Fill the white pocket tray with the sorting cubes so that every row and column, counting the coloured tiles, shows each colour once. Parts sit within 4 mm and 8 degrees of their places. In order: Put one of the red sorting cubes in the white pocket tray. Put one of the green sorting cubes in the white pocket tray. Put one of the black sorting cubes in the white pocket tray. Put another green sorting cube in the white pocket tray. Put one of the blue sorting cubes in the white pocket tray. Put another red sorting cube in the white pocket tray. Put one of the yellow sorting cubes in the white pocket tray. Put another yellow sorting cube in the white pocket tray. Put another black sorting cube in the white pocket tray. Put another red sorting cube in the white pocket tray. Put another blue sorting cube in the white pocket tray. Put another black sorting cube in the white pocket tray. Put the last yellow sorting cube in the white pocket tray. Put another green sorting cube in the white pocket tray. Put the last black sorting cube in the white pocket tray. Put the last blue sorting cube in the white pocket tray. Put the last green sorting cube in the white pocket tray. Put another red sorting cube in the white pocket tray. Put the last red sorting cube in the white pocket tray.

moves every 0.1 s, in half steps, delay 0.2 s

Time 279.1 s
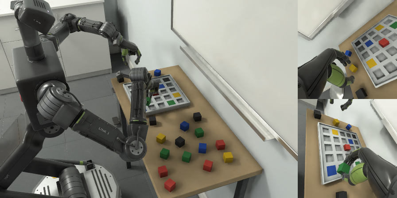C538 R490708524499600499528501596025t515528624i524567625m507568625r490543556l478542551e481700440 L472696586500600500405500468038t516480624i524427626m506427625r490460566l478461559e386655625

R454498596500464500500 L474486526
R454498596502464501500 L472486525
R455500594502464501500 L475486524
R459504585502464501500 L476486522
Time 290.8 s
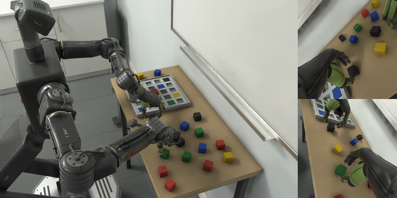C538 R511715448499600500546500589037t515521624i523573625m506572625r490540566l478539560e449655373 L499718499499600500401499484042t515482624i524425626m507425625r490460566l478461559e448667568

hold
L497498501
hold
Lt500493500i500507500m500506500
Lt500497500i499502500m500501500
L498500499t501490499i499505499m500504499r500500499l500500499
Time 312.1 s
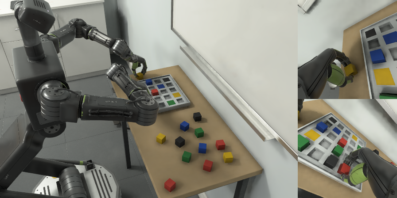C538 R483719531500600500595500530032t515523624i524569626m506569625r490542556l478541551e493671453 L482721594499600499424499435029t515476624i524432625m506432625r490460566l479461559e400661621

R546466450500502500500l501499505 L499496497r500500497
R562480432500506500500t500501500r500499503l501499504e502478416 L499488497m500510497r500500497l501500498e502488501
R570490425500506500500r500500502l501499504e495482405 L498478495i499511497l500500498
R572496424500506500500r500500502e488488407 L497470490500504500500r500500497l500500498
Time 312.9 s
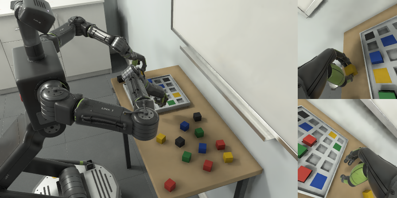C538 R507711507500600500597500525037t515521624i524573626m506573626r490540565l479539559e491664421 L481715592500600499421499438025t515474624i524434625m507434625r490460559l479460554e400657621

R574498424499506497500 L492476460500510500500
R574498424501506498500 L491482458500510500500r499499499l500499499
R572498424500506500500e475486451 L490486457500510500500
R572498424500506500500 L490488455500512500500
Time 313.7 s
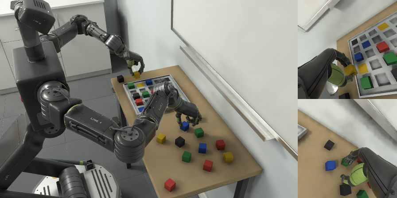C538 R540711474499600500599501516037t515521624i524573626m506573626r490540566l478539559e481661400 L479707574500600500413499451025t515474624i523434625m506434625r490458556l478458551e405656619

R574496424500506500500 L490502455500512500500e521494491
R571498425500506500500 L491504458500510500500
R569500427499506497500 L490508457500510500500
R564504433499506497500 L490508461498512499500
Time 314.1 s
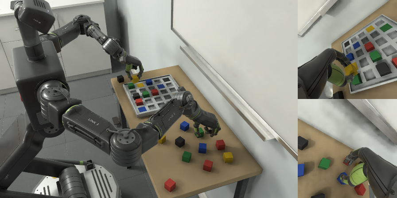C538 R556711458499600500599501512037t515521624i524573626m506573626r490540566l478539559e480661398 L477708564500600500409500459025t515474624i523434625m506434625r490458556l478458551e410655616

R556508441501506498500 L492510467498512499500
R542512456 L494512478500508500500
R527514470498502499500 L495512487500506500500
R514508486498502499500 L496506494
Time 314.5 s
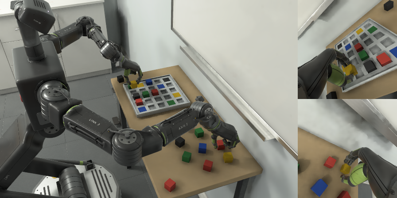C538 R570713444499600500600501508037t515521624i524573626m506573626r490540566l478539559e481662401 L476710556500600500406500467025t515474624i523434625m506434625r490458556l478458551e414657614

hold
hold
hold
hold
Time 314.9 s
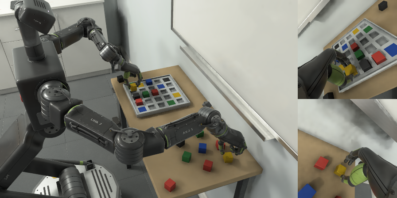C538 R573715441499600500600501507037t515521624i524573626m506573626r490540566l478539559e482663402 L475712555500600500405500468025t515474624i523434625m506434625r490458556l478458551e414658614

hold
R497496503 L498498504t501480494i499510497r500499500
R496496505e500490500
Re500490500 L497498503
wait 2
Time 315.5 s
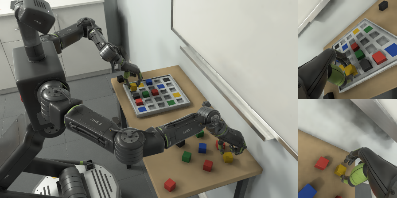C538 R573715442499600500600501507037t515521624i524573626m506573626r490540566l478539559e482661402 L476712555500600500405500468025t515474624i523434625m506434625r490457556l478458551e414658614

hold
R497504501500498500500t500498500i499502500m500502500 L500516500501498498500
R497514501 L501532498503498499500
R499524502t500498500 L500534500
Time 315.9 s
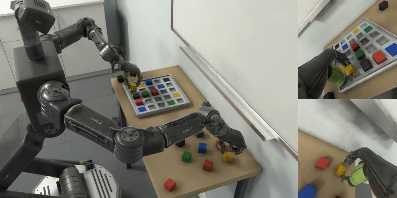C538 R573715442499600500600501508038t515521624i524574626m506574626r490540566l478539559e482662402 L476713555500600500405500468025t515474624i523434625m506434625r490457556l478458551e414659614

R499528502 L497526501
R497516501 L496514500
L497502501
hold
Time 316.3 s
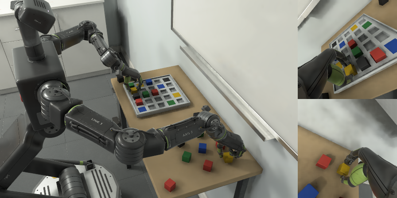C538 R573721442499600500600501508041t515519624i523575626m506575626r490540566l478539559e482664402 L476719555500600501405500467025t515474624i523434625m506434625r490457556l478458551e414662614

hold
R497498501t500507500i500493500m500494500 L497500501t501485496i499507498m499507497
R497500501t500503500i500498500m500499500 Lt500495499i500503499m500503499
Rt501510499i500495499m500495499r500501499l500500499 L497500501t500501500i500499500m500499500
Rt500505500i500493500m500494500r500500501l501500500 Lt500503500i500497500m500497500
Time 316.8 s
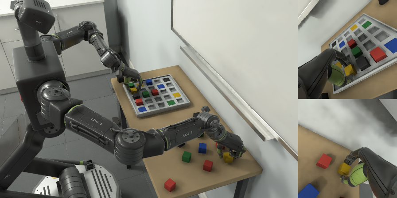C538 R573721442499600500600501508034t515523625i523571626m506572626r490540566l478539559e482664402 L476720555500600501405500467026t515474624i523434625m506434625r490457556l478458551e414662614

Ri500494500m500495500r500500501 L497494501t500505500i500495500m500495500
Rt500499500i500499500m501500500 L497486503t500504500
Rt501509498i500498499m500498499r500500499l500500499 L494480509t500502500i500496500m500496500r500501502l500501502
R497494501t502518495i499494498m500494497r500500497l500500498 L491478511498498499500i500498500r500503504l500501503e487482510
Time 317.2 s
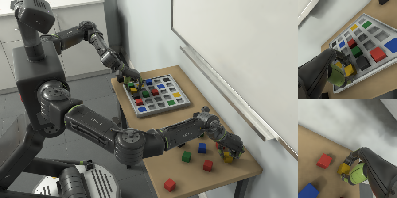C538 R573721442499600500600501508028t515525625i523568626m506569626r490540566l479539559e482664402 L476719555500600501405500467035t515479624i524429625m506429625r490457556l478458551e414662614

R495476507t502522493i499491497m499490496l501500497 L489480517r500502506l501502506
R489456517t502519494i499490497r500500497 L485482520500496500500r500501503l501501503
R479446537501498498500t502520494i499488497m499489497r500500497l501501497 L484484524r500500502
R470446557501496498500r500500497 L484486524500498500500r500500502l500500502
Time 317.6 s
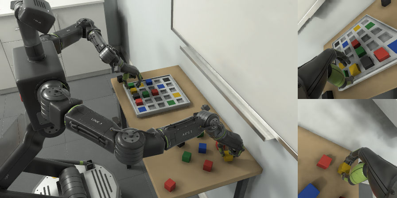C538 R572717443499600500600501508025t516529624i523568625m506568625r490540563l479539557e482662402 L474715558500600500406500466037t515479624i524427625m506427625r490460562l478460556e411659616

R461458575500494500500t501520494r500500497l500500498 L483488526500496500500
R453470589499494502500r500500497l500500498 L483490526r500500502
R448484595499494502500 L483492526500498500500r500500502l500500502
R449492598500494500500e518496529 L483492526500496500500r500500502
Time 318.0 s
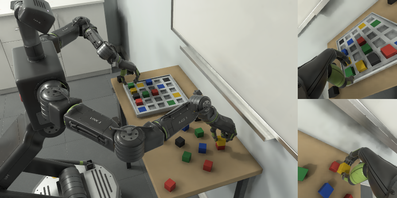C538 R564708458500600500599500512025t515528624i524568625m506568625r490540560l479539554e483660403 L470712564500600500407500464037t515479624i524427625m506427625r490460564l478460557e405658619

R450498596500494500500r500501498l500501498 L483494526r500500502
R450498596500494500500 L483494526500498500500l501501501
R448498595500494500500 L483496526500496500500
R448498595502494501500r499501499l500501499 L483498526
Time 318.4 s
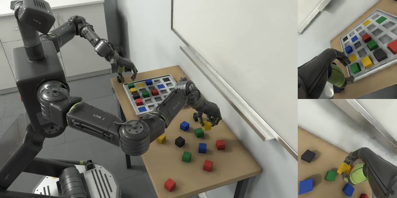C538 R553708479500600499599500516025t515528624i524568625m506568625r491540557l479540552e487660410 L467711569500600500408500462037t515479624i524427625m506427625r490460566l478460559e398657622

R450498596502494501500e523498555 L481498525500498500500
R450498596500494500500 L482498523500496500500e470490509
R448496595500494500500r500502499 L483500526
R449496594500494500500 L485500526500496500500
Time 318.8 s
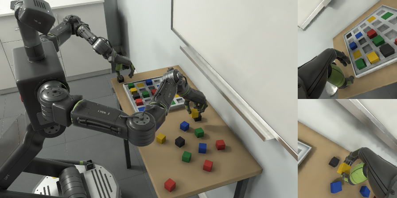C538 R542708500500600500598500520025t515528624i524568625m506568625r490541556l478541551e492660422 L463711574500600500409500459037t515479624i524427625m506427625r490460566l479461560e391657624

R451500594 L482502523
R451498594500496500500 L482500523500498500500
R449498594500494500500 L484502524500498500500
R449498594500494500500e503500583 L484502524500496500500
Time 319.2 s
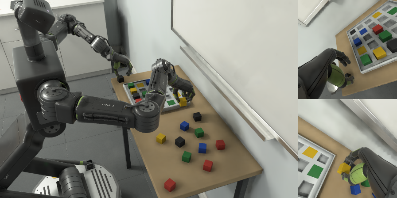C538 R532708521500600500597500524025t515528624i524568625m506568625r490543556l478541551e495662438 L460712580500600500410500457037t515479624i524427625m506427625r490460566l479461560e384656625

R451498594502494501500e499496588 L484502524500496500500
R451500593502494501500e493500586 L484504524
R455506583501494498500e489504580 L485506520500498500500
R460510572501494498500e487506570 L488506514500496500500
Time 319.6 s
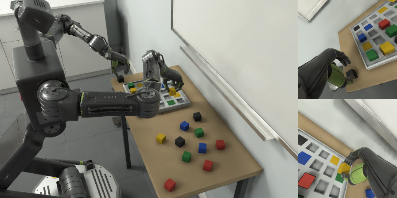C538 R521708541499600500596501528025t515528624i524568625m506568625r490543556l478541551e494662457 L457713586500600500411500455037t515479624i524427625m506427625r490460566l479461560e377656626

R470514553 L492508510
R479516535500496500500 L496506505500498500500
R491512516 L497504501
hold
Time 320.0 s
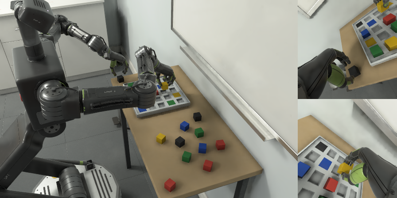C538 R514711554500600499595500531025t515528624i524568625m506568625r490543556l478541551e492663468 L455715589500600500411500453037t515479624i524427625m506427625r490460566l479461560e374657626

R499498497
L499496497
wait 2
R500498496
R500498494 L500496496
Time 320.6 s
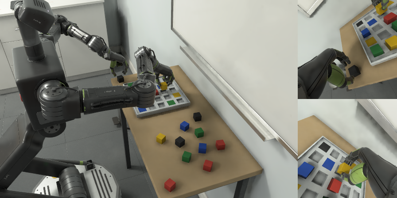C538 R514712555500600499595500532025t515528624i524568625m506568625r490543556l478541551e492664469 L455715589500600500412500453037t515479624i524427625m506427625r490460566l479461560e374657626

hold
hold
hold
R501506498503502499500 L502506496500498500500t500502500i500498500m500498500
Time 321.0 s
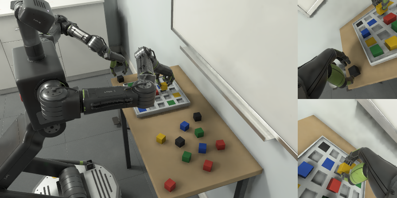C538 R514712554500600499595500532025t515528624i524568625m506568625r490543556l478541551e492664469 L455715588500600500412500453037t515479624i524427625m506427625r490460566l479461560e374657626

R501514498504502500500 L502516496500496500500
R502520496 L502526496
R502518496 L499528497
R499520497 L499518497
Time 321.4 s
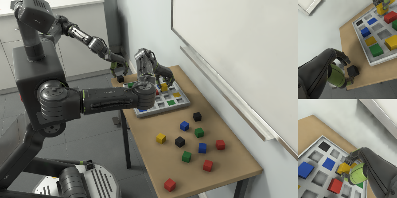C538 R514715554500600501595500531025t515528624i524568625m506568625r490543556l478541551e492666468 L455718588500600499412499452041t514481624i524426625m506425625r490460566l479461560e375659626

R498520499
R498512499
hold
hold
